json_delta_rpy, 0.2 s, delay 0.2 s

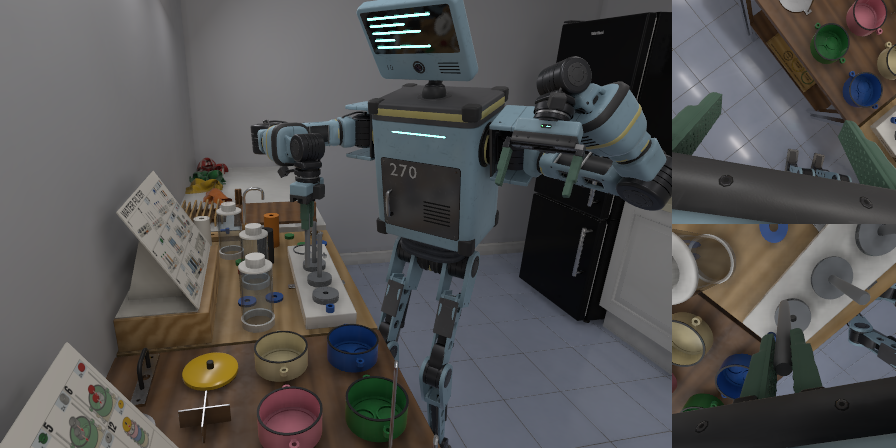R 423 -154 260, 1 -1 -100, -96 -27 -1, 14. L 395 392 457, 44 -1 -90, 0 -100 1, 110. Base. Camera 1248 589 654, -74 -58 -33, -62 79 1

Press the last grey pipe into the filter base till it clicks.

{"right": {"position": {"x": -5.0, "y": 11.9, "z": -23.8}, "grip": 0.06}}
